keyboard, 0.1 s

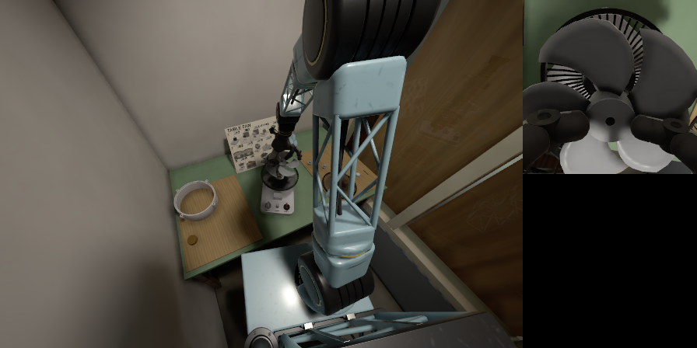R 104 657 605, 1 100 0, 83 -1 55, 36, tips 0 -30 159, 30 95 176, 0 29 160, -30 95 176. Base. Camera 1700, 0 78 62, 100 0 0

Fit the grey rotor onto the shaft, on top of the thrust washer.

> f1 x15
